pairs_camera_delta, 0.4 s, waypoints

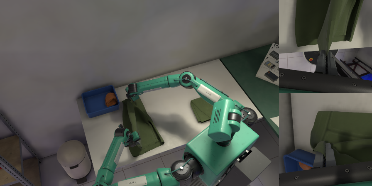R -64 28 1912, -12 26 96, 57 81 -15, 3. L -13 326 1643, 43 41 81, 84 -51 -19, 3. Base. Camera 1650, -1 -60 -80

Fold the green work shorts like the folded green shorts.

R: position x=-9 y=+9 z=+8 rotation rx=+0.3 ry=+2.1 rz=+9.5 grip=-1 | L: position x=-17 y=+18 z=+14 rotation rx=+0.8 ry=+2.6 rz=-2.1 grip=-3 | base forward=+0 left=+0 turn_left=+0.0
